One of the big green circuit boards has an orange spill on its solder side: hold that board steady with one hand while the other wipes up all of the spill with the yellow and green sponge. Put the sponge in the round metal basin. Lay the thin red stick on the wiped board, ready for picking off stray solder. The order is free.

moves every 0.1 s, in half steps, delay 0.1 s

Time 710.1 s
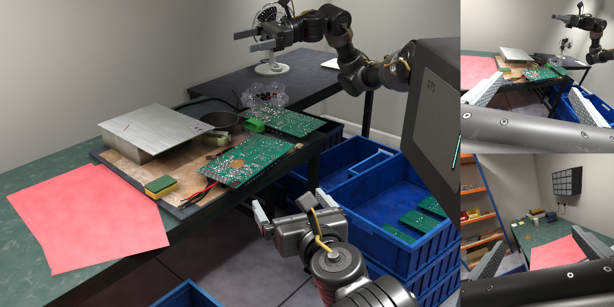C529 R506570536406507466465494594110e601614579 L523609405477507597597499523110e574646309

hold
R500502500 L500502500
R500510500e500510500 L500510500e500510500
R500522500e500524500 L500524500e500524500
R500536500e500536500 L500536500e500538500
R500546500e500546500 L500546500e502546500
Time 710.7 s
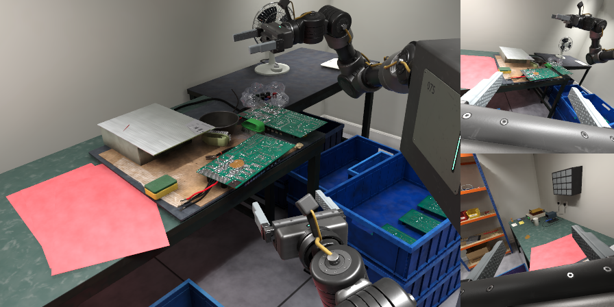C529 R506572536406507466465494594110e601616578 L523611405477507597597499523110e574648309

R500556500e501556496 L500556500e506552501
R500560498e501560494 L500560500e508554501
R500554498e499556496 L500554500e504550501
R500548500e500550498 L500548500e500548500
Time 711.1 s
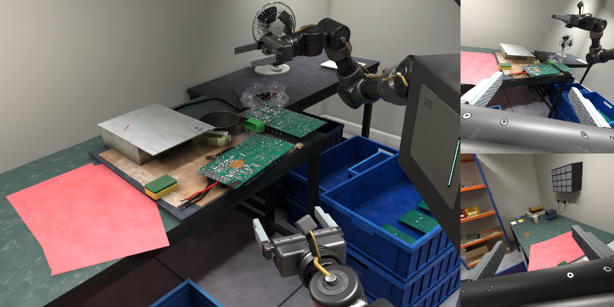C529 R506582536406507465465494594110e601626578 L523621405477507597597499523110e575657309

R500544500e500544502 L500544500e498546498
R500546500e500546502 L500546500e498548500
R500548500e500548500 L500548500e500548500
R500546500e500548500 L500546500e500548500
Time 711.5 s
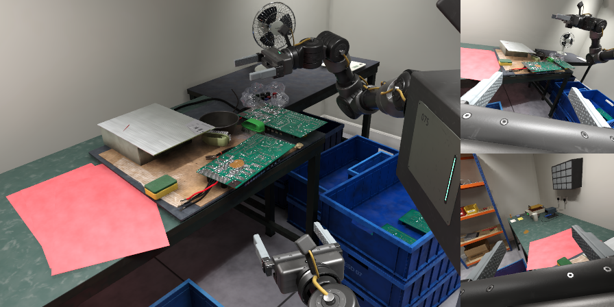C529 R506590536406507466465494594110e601635578 L523630405477507597597499523110e575666309

R500548500e500548500 L500546500e500546500
R502544500e500544502 L500544498e498546500
R502548500e500548500 L500546498e500548500
R500546500e500546500 L500548500e500548500
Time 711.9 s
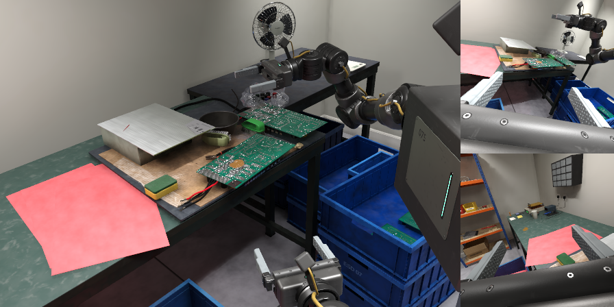C529 R506600536406507466465494594110e601644578 L523639405477507597597499523110e575675309

R500548500e500548500 L500548500e500548500
R500548500e500548500 L500550500e500548500
R500546500e500546502 L500546500e498548498
R500548500e500548500 L502548500e500548500
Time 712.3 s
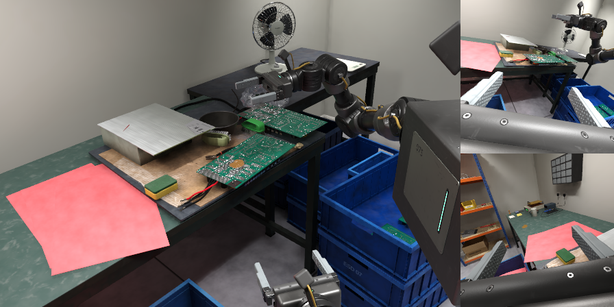C529 R506608536406507466465494594110e601653578 L523648405477507597597499523110e575684309

R500548500e500548500 L502546500e500548500
R500548500e500548500 L500546500e500548500
R500540500e499538504 L500540500e494544499
R500530500e499528506 L500532500e490538497
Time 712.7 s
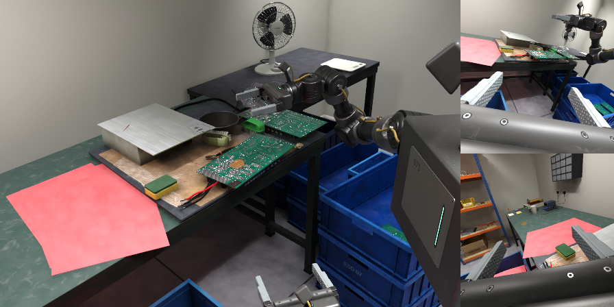C529 R506617536406507466465494594110e601662578 L523657405477507597597499523110e575693309

R500516500 L500518500
hold
hold
hold
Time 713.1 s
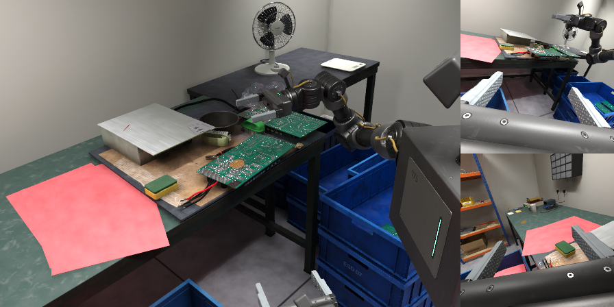C529 R506621536406507466465494594110e601666579 L523661405477507597597499523110e574698309

hold
R490510497500502498500 L499502508501500496500
R473520497500504498500 L499504520505498489492
R449538497499508496500 L496508543508498481500
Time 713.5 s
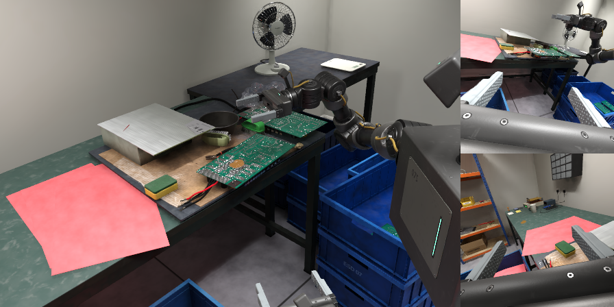C529 R506622536406507466465494594110e601666578 L523661405477507597597499523110e574698309

R427554497497512494500 L492514560511496472485
R409566498497518492500 L489516574512496466500
R399572497497522490500 L490518580513494462494
R397576495496528488500e420534460 L489516584515494460500
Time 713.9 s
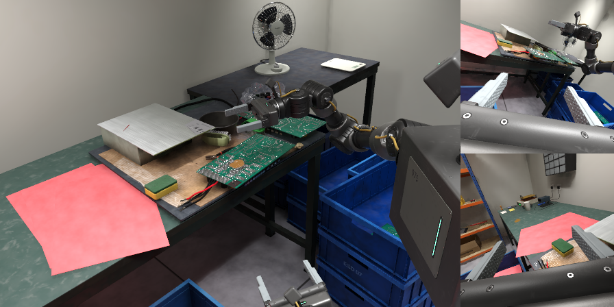C529 R494630535404510472472496596110e595668576 L522663415476505597595482524095e571702318

R399576497494532485500e411538451 L489518584515494460493
R405572498494536483500 L489518584515494460500
R413566501494538483500 L489518584515494460493
R426560502494538483500 L490518582515494460500
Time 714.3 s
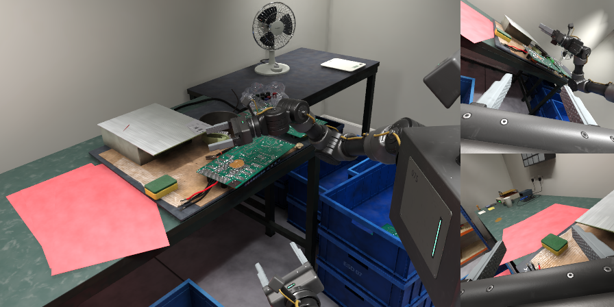C529 R475644535402518490490501600110e580674568 L520666431473502596586456525082e568709334

R434554503493540481500 L490518582515494460494
R440550504493540481500 L490518582515494460500e514522595
R442546502495540480500 L489518584515494460493e519520596
R446548501493540481500 L489518584515494460500e521516596
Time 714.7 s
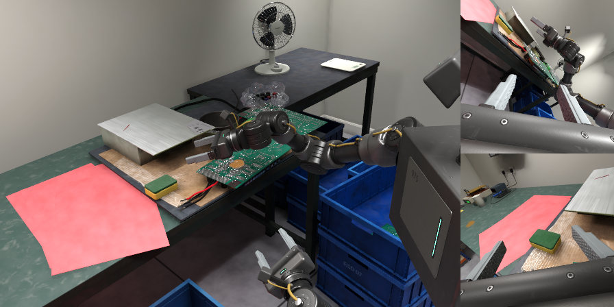C529 R462654535405530513515505599110e565677558 L518669447470500596571433522069e570713350

R446546503493540481500 L489518584513494460493e524510592
R446548503494540483500 L489518582513494460500
R450544502496536482500 L490516578513494462500
R468530502496526488500 L495512553509496475500e511502539
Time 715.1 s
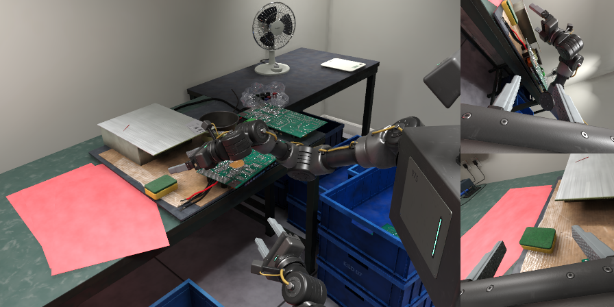C529 R451663536416542534540505592110e552675547 L515673462467499594550415517055e574716368

R486512500 Le491498495
R496502501 L499500504502498498493e477494465
R484514498497512494500 L497506525506498487500e484494488
R464532501496524488500 L493514555511496474494
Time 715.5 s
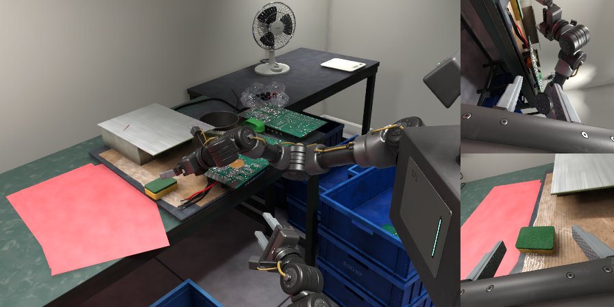C529 R447667536422547543550504586110e548673544 L514674469465499594540409514048e573715371

R451542498494534483500 L488518578513496464500
R454540500496534484500 L488518580513496462500e506492560
R472524500496524488500 L493510557511496472500e485490524
Le472490486
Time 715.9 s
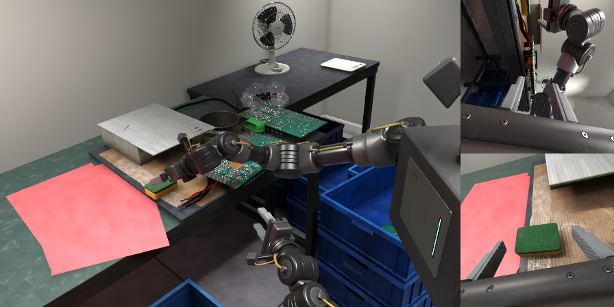C529 R439674536436554554565502576110e539666536 L512677482463499593521402507042e574714379

R498502500 L499502506501498496494e468490468
R496504499500502500500 L499504520503498490500e472488487
R490510499500506498500 L494512543507498479500e489490524
R490508499499506496500 L495512551509498477500e501492540
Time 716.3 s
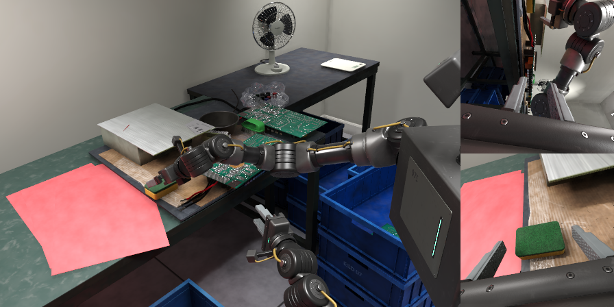C529 R438675536440556557569501572110e537664534 L512678486461499592513401505036e569712376

L495510541508498481500e502492532
R500500500 L499504520505498489500e498494514
L499502508501498496497
L500500502500498498497
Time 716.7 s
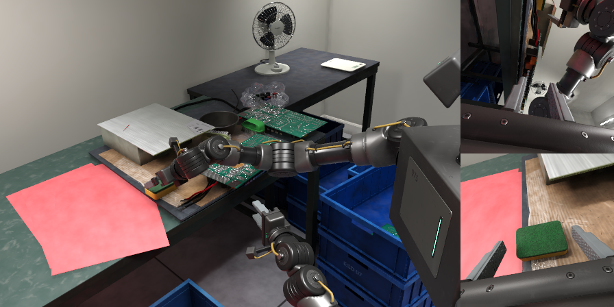C529 R437676536442557558571500570110e535662532 L511680494460500592501400500036e568711382

hold
L502498500500500500500
hold
hold
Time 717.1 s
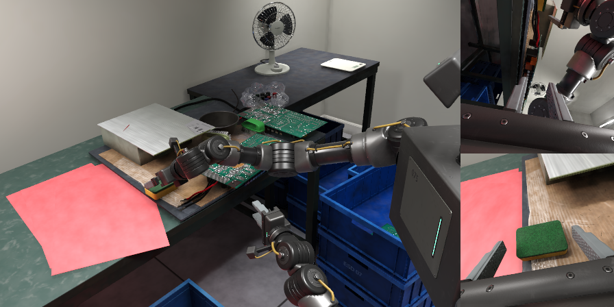C529 R437676536442557558571500571110e535663532 L511680494459500591500400500033e568711383

R497510504
R493520509498502500500
R488534516
R486540518498502498500
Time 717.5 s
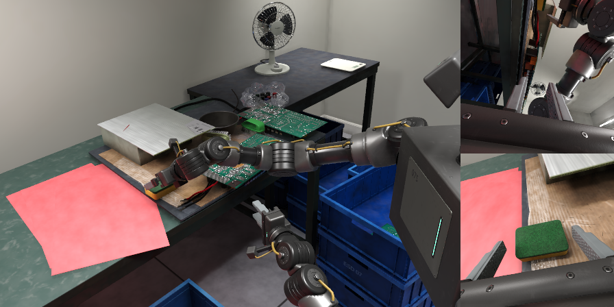C529 R436678537443558558571500570110e535662533 L511680494460500591500400500033e568711382

R486540516
R489530511
R493516507
R499506504
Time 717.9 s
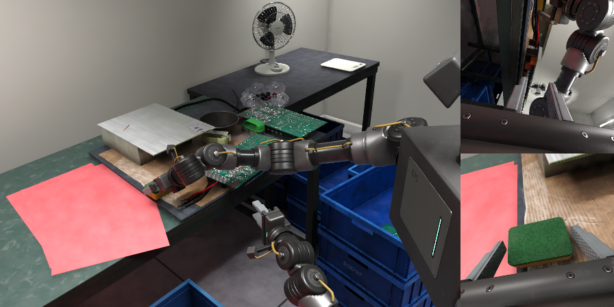C529 R433685540444559558572500570110e535661533 L511680494460500591500400500033e568711382

hold
hold
hold
R500500498500500500463
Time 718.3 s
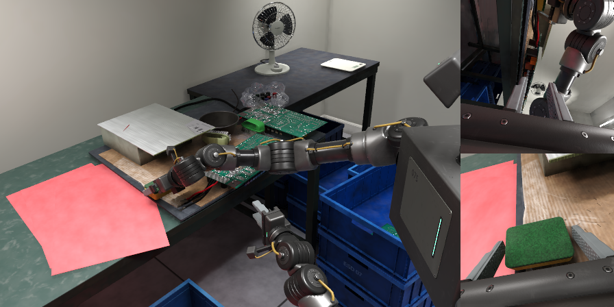C529 R433686540444559558572500570110e535661533 L511680494460500591500400500033e568711382

hold
hold
hold
hold
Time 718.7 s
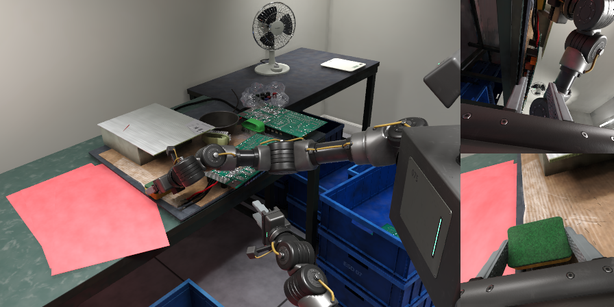C529 R433686540444559558572500570081e535661533 L511680494460500591500400500033e568711382

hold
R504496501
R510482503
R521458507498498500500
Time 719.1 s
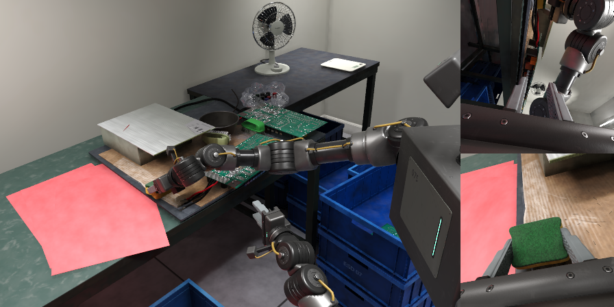C529 R433686540444558558572500570074e535661533 L511680494460500591500400500033e568711382

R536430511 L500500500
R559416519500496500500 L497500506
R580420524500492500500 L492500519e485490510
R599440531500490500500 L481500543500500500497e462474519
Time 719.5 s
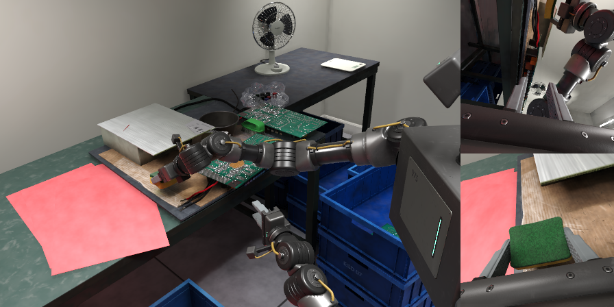C529 R439675542442559557570500571083e537664535 L511680494460500591500400500033e568711383

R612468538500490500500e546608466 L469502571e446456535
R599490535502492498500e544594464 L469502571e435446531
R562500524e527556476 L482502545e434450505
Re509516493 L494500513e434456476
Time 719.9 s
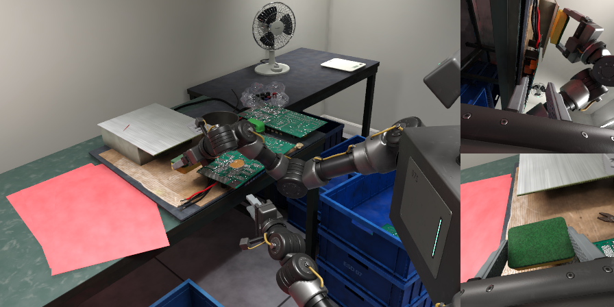C529 R458667548438559552565501576092e545682530 L506680505460500592500400500030e560704388

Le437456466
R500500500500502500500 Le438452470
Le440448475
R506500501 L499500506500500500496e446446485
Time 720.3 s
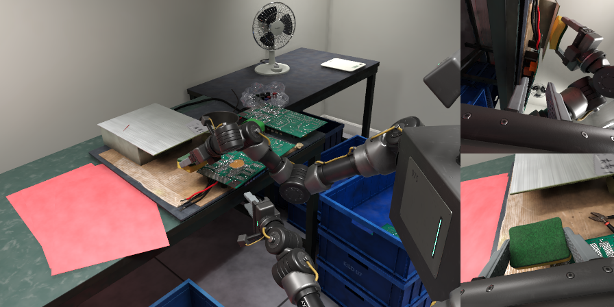C529 R461667549439559553565500576076e546684530 L505680507459500591500400500030e548695383

R539498509500496500500 L485500536e463448525
R581498522500490500500 L469502571
R616500537500488500500 L465502587
R625504542500490500500 L470500577
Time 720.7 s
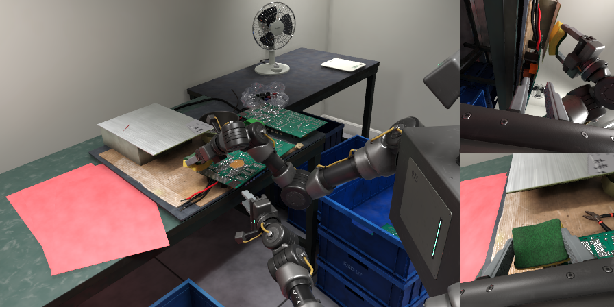C529 R467667550437559551563500578074e548689524 L503680512460499591500400499026e541686386

R620510539502492500500 L475500556
R611514534 L481500541500500500474e504470550
R588518529 L489500526
R563514520
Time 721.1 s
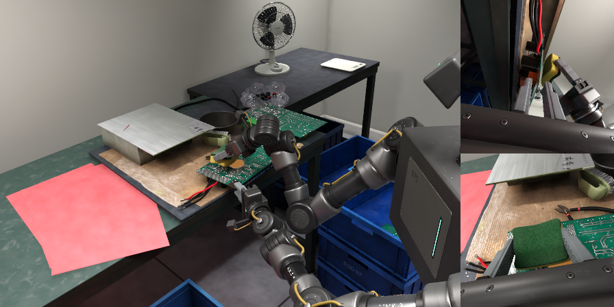C529 R489668558434558547558500582074e550698505 L497681524460499592500400499012e542680400

R534510510
R515504504500500498500
hold
hold
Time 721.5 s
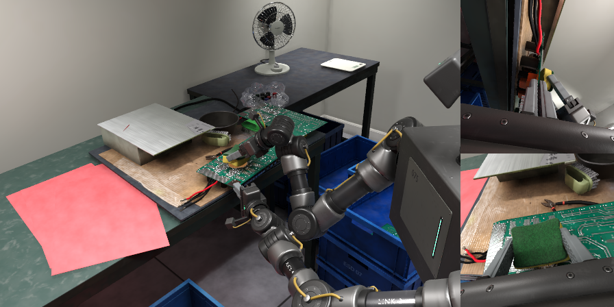C529 R497670560434559547558500582074e551700500 L497680526460499592500400499003e542679401

hold
R498510500
R498522500e516514496
R500530500e520518495
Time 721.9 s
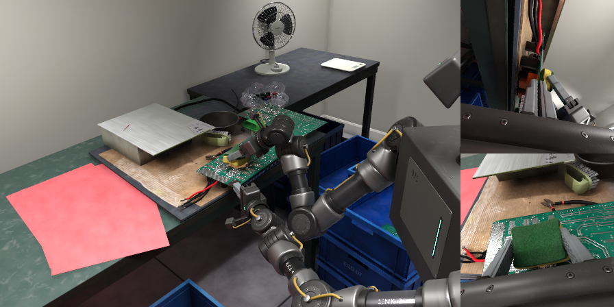C529 R497671561434559547558500582074e551700500 L497680526460499592500400499003e542679401

R502526500
R502520500
R500516500
hold
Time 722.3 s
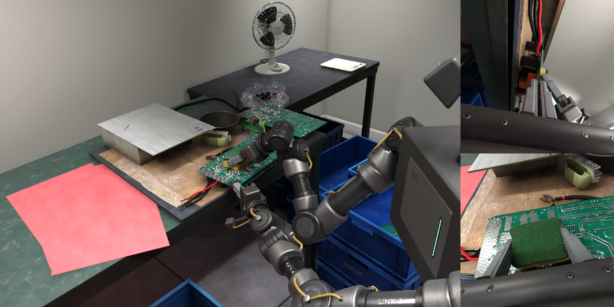C529 R498675561434559547558500581074e554703499 L497680526460499592500400499003e542679401

hold
R496506501
R494506499
R497504494
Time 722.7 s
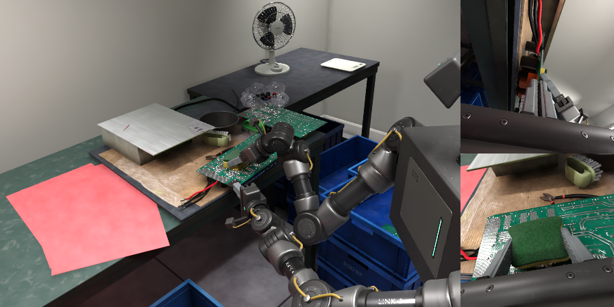C529 R497676560434559547558500582074e555704500 L497680526460499592500400499003e542679401

R501504492
R507504491
R514504496
R517502506
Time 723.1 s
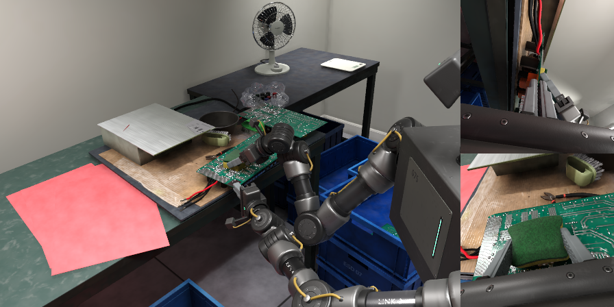C529 R498676559434559547558500581074e556704499 L497680526460499592500400499003e542679401

R514502516
R503502526
R491504527
R477504521
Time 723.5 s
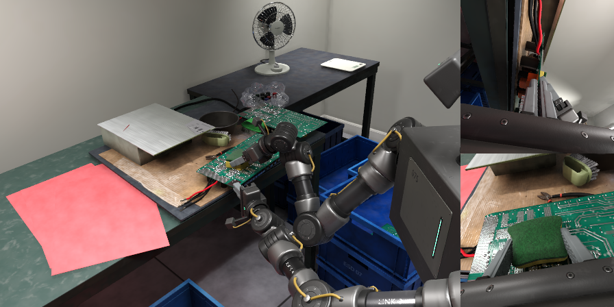C529 R500676561434559547558500582074e555703498 L497680526460499592500400499003e542679401

R465504509
R462504489
R470504472
R486502457
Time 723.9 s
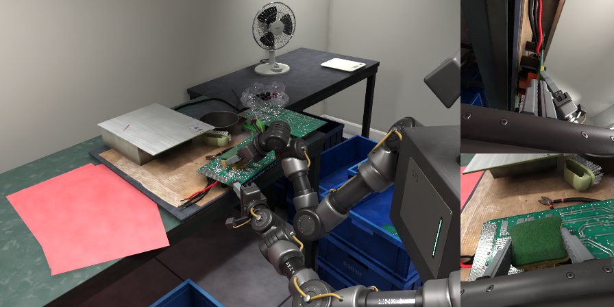C529 R495676563434559547558500581074e556703504 L497680526460500591500400499003e542679401

R506502455
R526504464
R540504479
R544504500
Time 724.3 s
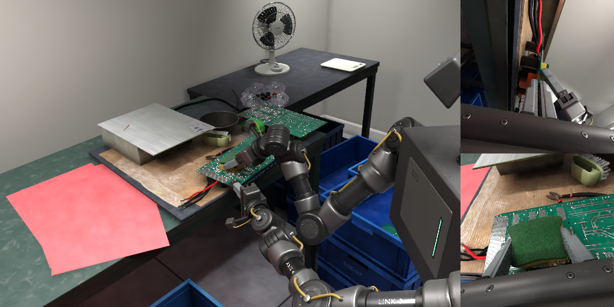C529 R495676556434559547558500581074e557705501 L497680526460499591500400499003e542679401

R543504519e491496463
R531504534
R516502544
R496502547
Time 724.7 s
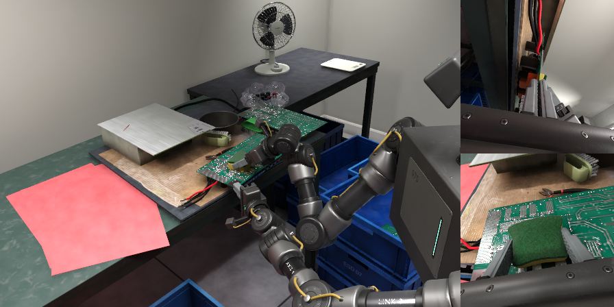C529 R502676558434559547558500582074e556705494 L497680526460499591500400499003e542679401

R480502545
R466504531
R458504516
R455504496
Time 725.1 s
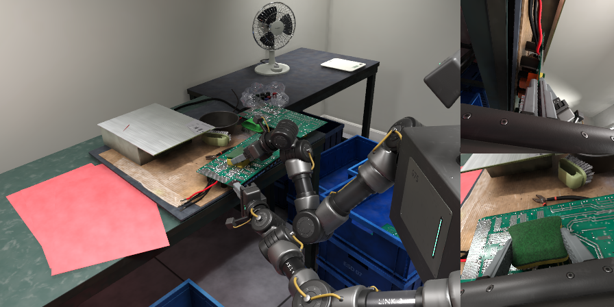C529 R500676566434559547558500582074e555703501 L497680526460500591500400499003e542679401

R457502481
R469504466
R482504456
R502504453
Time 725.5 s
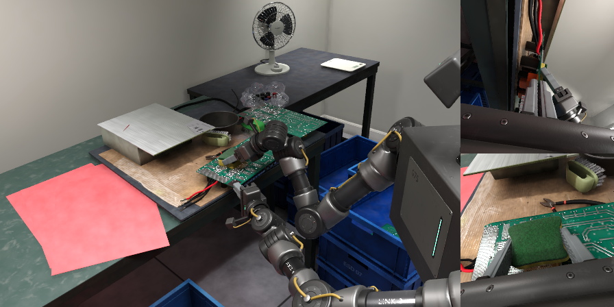C529 R493676563434559547558500581074e557704508 L497680526460500591500400499003e542679401

R519502457
R534504469
R540502485
R530496498
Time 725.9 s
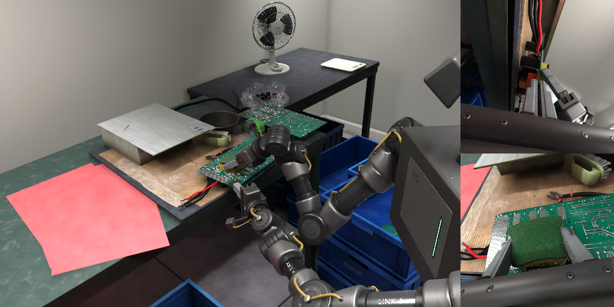C529 R495676556434559547558500582074e559706502 L497680526460499591500400499003e542679401

R515484510
R504470530
R500460548e454460516
R500466564
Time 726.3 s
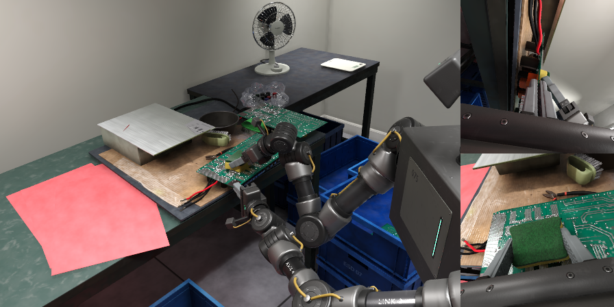C529 R499674557434559547558500582074e556704499 L497680526460499591500400499003e542679401

R501476568
R500488559
R501492542
R501496522
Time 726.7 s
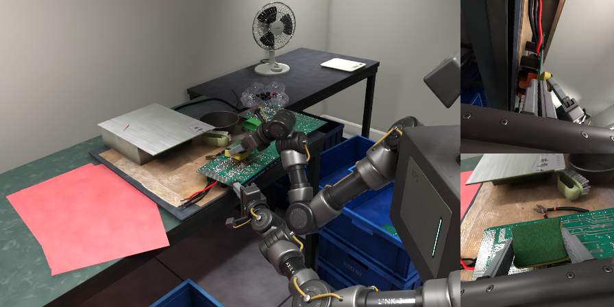C529 R499669569434559547558500582074e549698504 L497680526460500591500400499003e542679401

hold
hold
hold
R498496514500502500500
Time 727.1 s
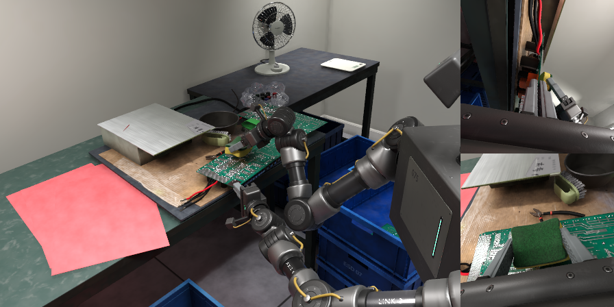C529 R499668572434559547558500582074e549697506 L497680526460500591500400499003e542679401

R496490533498504498500
R494482563498506496500
R491478588495510495500
R490480610493514493500
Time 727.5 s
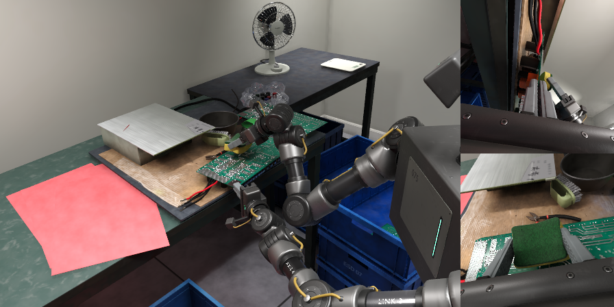C529 R498667577436560548560500580074e548695511 L497680526460500591500400499003e542679401

R490486624491516491500
R489492629491516491500
R485494629493516493500
R480500628493514493500
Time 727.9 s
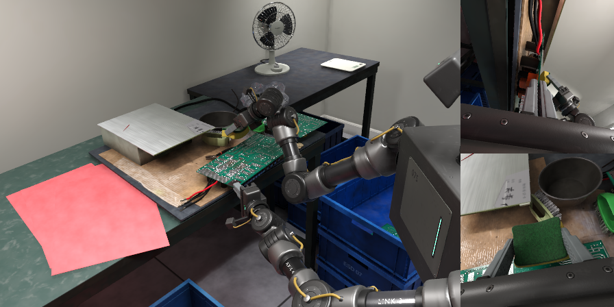C529 R496664599444566550567501574074e550686533 L497680526460500591500400500003e542679401

R474504628493514493500
R468506625495510495500
R463508622498510496500
R461512616498506498500
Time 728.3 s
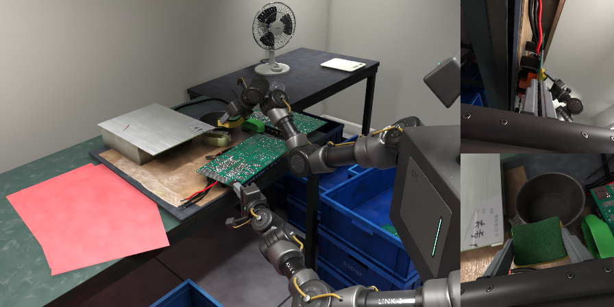C529 R491664623452571551573500568074e558674554 L497680526460500591500400499003e542679401

R461512604498506498500
R470508581
R481504555500504500500
R491502527
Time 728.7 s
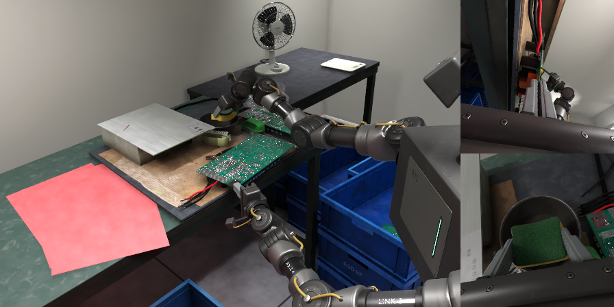C529 R484667643456573552576500565074e561654566 L497680526460500591500400499003e542679401

hold
hold
hold
R498500500
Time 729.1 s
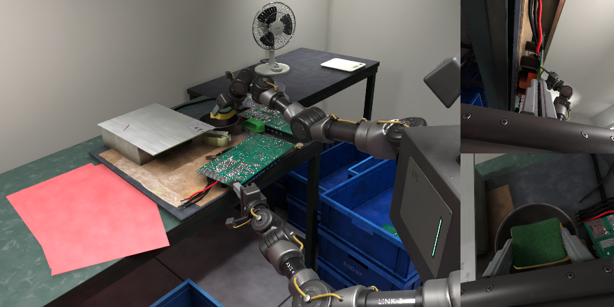C529 R484667646456573552576500564074e561650567 L497680526460500591500400499003e542679401

hold
hold
hold
R496508501 L500502502500500500527
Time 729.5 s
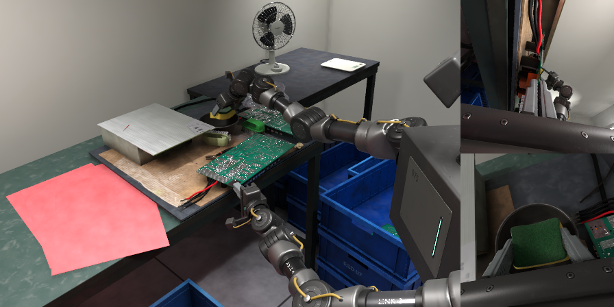C529 R483667646456573552576500565074e561650567 L497680526460500591500400499003e542679401

R492518501e503490506
R486538504498498498500
R483552506 L500498498500500500519
R480560505498498498500 L504496487
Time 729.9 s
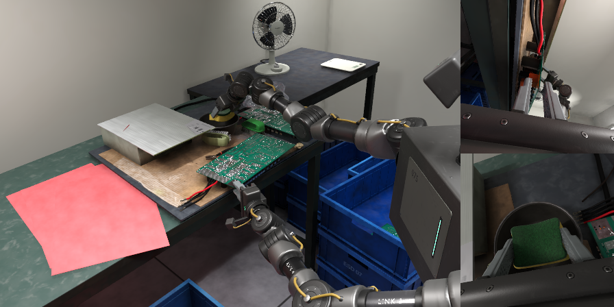C529 R482670647456573552576500565074e561648568 L497681526460500591500400500027e542679401

R480560505 L511498472500500500503
R487548506 L522500449
R493532505500500500523 L529498428500500500507
R498514502 L532494407
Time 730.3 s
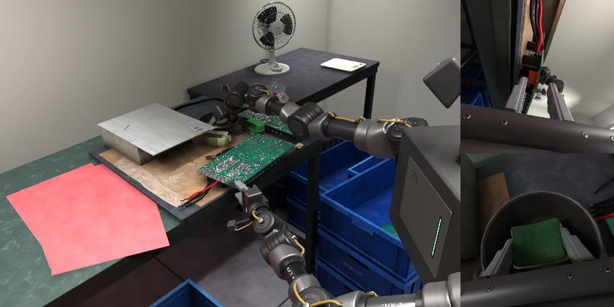C529 R479681648456574551576500565074e558646566 L499681522460500591500400500035e541681396

L533490395500500502507
L530488387
L527486385500502500507e491514384
L525484386e493506384
